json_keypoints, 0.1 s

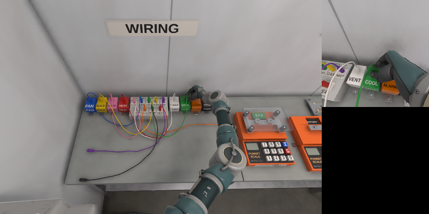R 719 -340 72, 8 61 -79, 99 -13 0, 2, tips 16 36 124, 16 59 126, 6 45 63, -10 43 56, -22 42 51. Base. Camera 114 -176 910, 54 -2 -84, -2 -100 1
{"arm": {"points": [708.8, -413.7, 167.0, 708.0, -339.0, 72.4, 729.4, -341.8, 72.5], "thumb": [15.6, 35.5, 124.4], "index": [16.1, 59.3, 125.7], "middle": [6.5, 44.9, 62.7], "ring": [-10.0, 43.1, 55.6], "little": [-21.7, 41.7, 51.0]}, "base": [0.0, 0.0, 0.000]}

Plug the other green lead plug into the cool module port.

{"arm": {"points": [708.2, -412.7, 166.0, 707.9, -338.5, 71.2, 727.8, -341.0, 71.3], "thumb": [19.1, 61.0, 113.3], "index": [20.4, 33.8, 114.2], "middle": [6.5, 45.0, 62.7], "ring": [-10.2, 43.4, 55.3], "little": [-21.0, 40.9, 50.9]}, "base": [-0.1, 0.0, 0.000]}
